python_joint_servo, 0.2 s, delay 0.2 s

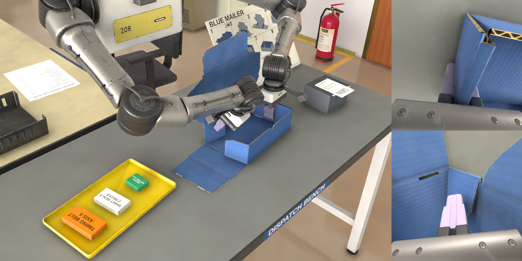R joints 61 0 -91 82 91 -97 -20, 343 92 888, -51 -13 -85, -82 -20 53, 0. L joints 43 64 -77 121 57 -76 -111, 361 305 852, 0 0 -100, 18 -98 0, 8. Torso joints 400. Base. Camera 1162 -639 1648, -65 50 -58, 62 78 -2
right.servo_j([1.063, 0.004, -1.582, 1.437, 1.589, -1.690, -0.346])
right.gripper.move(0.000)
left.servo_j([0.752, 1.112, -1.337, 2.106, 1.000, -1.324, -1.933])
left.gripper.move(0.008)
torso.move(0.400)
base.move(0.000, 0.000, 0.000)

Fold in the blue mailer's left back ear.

right.servo_j([1.154, -0.014, -1.594, 1.457, 1.472, -1.623, -0.413])
left.servo_j([0.751, 1.110, -1.336, 2.106, 1.002, -1.326, -1.926])
left.gripper.move(0.000)
